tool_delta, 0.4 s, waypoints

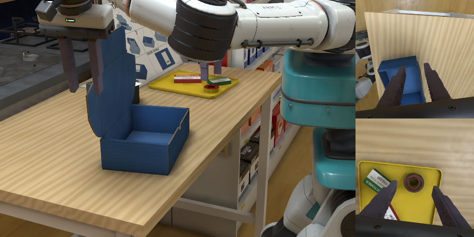R 105 468 1606, 0 100 0, -54 0 -84, 76. L -183 307 973, 2 97 25, -98 -4 22, 40. Base. Camera 533, 0 36 93, 100 1 0

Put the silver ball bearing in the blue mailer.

R500498546501499509497 L500500500 B500500500
